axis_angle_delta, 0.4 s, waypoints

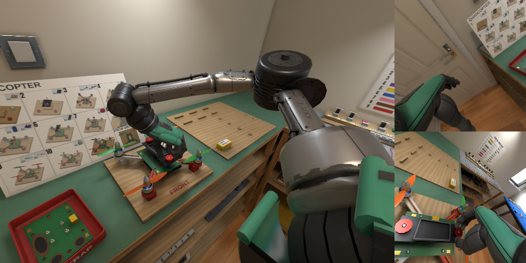R 438 -304 963, 0 0 -100, -41 -91 0, 18, tips 11 30 124, 25 61 125, 7 65 125, -11 43 56, -22 42 51. L 432 286 1086, 1 0 -100, -100 1 -1, 96, tips 15 12 123, 21 -106 124, 4 -106 125, -13 -107 122, -28 -104 102. Base. Head -46 26. Camera 129 -66 1301, 56 -64 -53, -71 -70 10

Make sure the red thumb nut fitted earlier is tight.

right position: -0.1 0.0 0.0; rotation: 0.65 -0.19 0.73 0.1; gripper: 3.3; thumb: 0.4 -0.7 0.1; index: -0.1 1.1 0.0; middle: 0.0 0.5 0.0; ring: 0.0 -0.1 0.4; little: 0.1 -0.3 0.3
left position: 0.0 0.0 0.0
base: 0.0 0.0 0.0
head: 0.1 0.0
